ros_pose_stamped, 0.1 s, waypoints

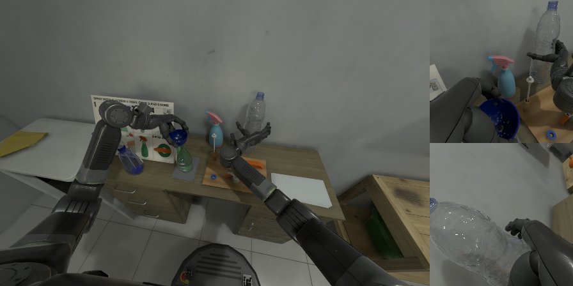R 652 -100 174, 100 0 5, 0 -100 3, 96, tips 15 -24 116, 21 118 117, 4 118 118, -13 119 114, -28 115 94. L 480 195 215, -11 -50 -86, -97 25 -2, 61, tips 15 -8 124, 24 -82 125, 6 -86 125, -10 -43 56, -22 -42 51. Base. Head 7 44. Camera 104 12 610, 68 9 -73, 12 -99 -1
right_pose: {position: {x: 0.6525, y: -0.0998, z: 0.1742}, orientation: {x: 0.690, y: 0.011, z: 0.723, w: 0.012}}
right_gripper: {position: 0.0960}
right_thumb: {thumb_x: 0.0151, thumb_y: -0.0241, thumb_z: 0.1157}
right_index: {index_x: 0.0211, index_y: 0.1177, index_z: 0.1169}
right_middle: {middle_x: 0.0042, middle_y: 0.1185, middle_z: 0.1181}
right_ring: {ring_x: -0.0129, ring_y: 0.1190, ring_z: 0.1140}
right_little: {little_x: -0.0280, little_y: 0.1154, little_z: 0.0938}
left_pose: {position: {x: 0.4797, y: 0.1947, z: 0.2151}, orientation: {x: 0.587, y: -0.765, z: 0.172, w: 0.203}}
left_gripper: {position: 0.0611}
left_thumb: {thumb_x: 0.0148, thumb_y: -0.0083, thumb_z: 0.1243}
left_index: {index_x: 0.0236, index_y: -0.0824, index_z: 0.1250}
left_middle: {middle_x: 0.0064, middle_y: -0.0864, middle_z: 0.1253}
left_ring: {ring_x: -0.0102, ring_y: -0.0426, ring_z: 0.0560}
left_little: {little_x: -0.0218, little_y: -0.0419, little_z: 0.0507}
base: {forward: 0.0000, left: 0.0000, turn_left: 0.000}
head: {pan: 0.121, tilt: 0.762}

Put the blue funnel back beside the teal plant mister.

right_pose: {position: {x: 0.5843, y: -0.0975, z: 0.2007}, orientation: {x: 0.675, y: 0.038, z: 0.736, w: 0.031}}
right_thumb: {thumb_x: 0.0152, thumb_y: -0.0243, thumb_z: 0.1156}
right_index: {index_x: 0.0211, index_y: 0.1179, index_z: 0.1173}
right_middle: {middle_x: 0.0044, middle_y: 0.1190, middle_z: 0.1177}
right_little: {little_x: -0.0281, little_y: 0.1153, little_z: 0.0939}
left_pose: {position: {x: 0.4793, y: 0.1947, z: 0.2153}, orientation: {x: 0.587, y: -0.765, z: 0.172, w: 0.203}}
left_gripper: {position: 0.0465}
left_thumb: {thumb_x: 0.0146, thumb_y: -0.0195, thumb_z: 0.1234}
left_index: {index_x: 0.0229, index_y: -0.0779, index_z: 0.1253}
left_middle: {middle_x: 0.0064, middle_y: -0.0807, middle_z: 0.1250}
left_ring: {ring_x: -0.0106, ring_y: -0.0421, ring_z: 0.0558}
left_little: {little_x: -0.0214, little_y: -0.0419, little_z: 0.0505}
head: {pan: 0.117, tilt: 0.759}
